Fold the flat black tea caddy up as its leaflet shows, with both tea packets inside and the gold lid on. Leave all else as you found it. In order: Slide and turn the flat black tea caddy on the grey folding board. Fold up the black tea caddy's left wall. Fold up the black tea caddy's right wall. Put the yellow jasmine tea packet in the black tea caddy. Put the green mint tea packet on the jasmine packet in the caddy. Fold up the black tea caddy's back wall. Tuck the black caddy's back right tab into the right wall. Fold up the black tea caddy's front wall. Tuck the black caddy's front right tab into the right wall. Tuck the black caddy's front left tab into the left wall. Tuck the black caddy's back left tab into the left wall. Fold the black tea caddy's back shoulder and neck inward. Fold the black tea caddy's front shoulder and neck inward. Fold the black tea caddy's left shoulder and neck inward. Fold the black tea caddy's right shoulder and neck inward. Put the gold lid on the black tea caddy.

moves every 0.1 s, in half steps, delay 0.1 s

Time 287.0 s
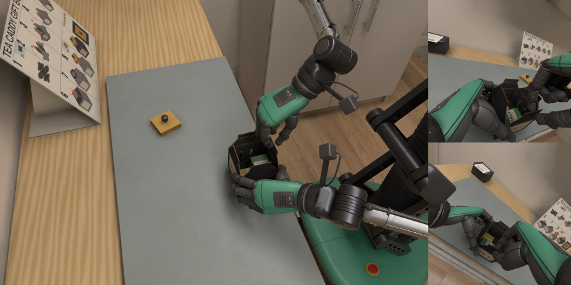C550 R532652375501600500403501474000t515535624i516556625m506543574r490540566l478539559e559600467 L524665365481556581597501523093t515509624i521401625m504402625r488402622l472407608e634626298

R498500501t501509498i502491497m500500497l501501497
Rt501506499i501494498m500500497r500500497l501501497
Rt501506499i501494498m500500497r500500497l501501498
R497500499m500500497l500500498
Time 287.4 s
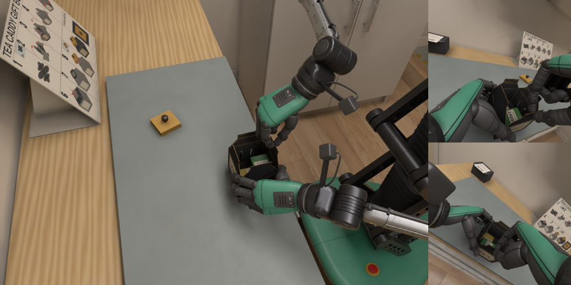C550 R532652375501600500403501474000t516540623i517552624m506544570r490540562l479540556e559600468 L524665365481556581597501523093t515509624i521401625m504402625r488402622l472407608e634626298

R493504499t500507498i501492498m500500497r500500497l500500498
R488508497499500503500i501492497m500500497l500500498
R482512495m500500497r500501497l500501498
R482518495498500505500t501508498i502492497m500500497l500501498
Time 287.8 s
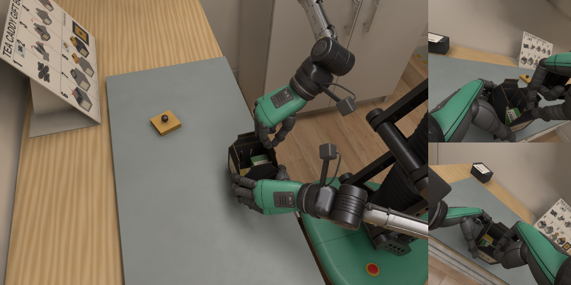C550 R530652374499600500403499474000t515540623i517552624m506544566r490540559l478540553e559600467 L524665365480556581597501523093t515509624i521401625m504402625r488402622l472407608e634626298

R485526496498500510500m500500497r500501498l500501498
R490534498497500512500e504510500
R497540499495500513500t501504498i501489496m500501498r500501499e505512502
R503534501496500511500 L500510500
